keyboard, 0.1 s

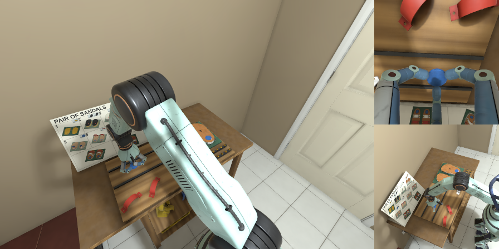R -270 664 453, 1 100 0, -99 1 -12, 34, tips 0 -25 132, 22 13 132, -21 12 132. Base. Camera 737, 0 65 76, 100 0 0

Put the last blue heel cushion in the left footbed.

> d6 w3 q1 x15
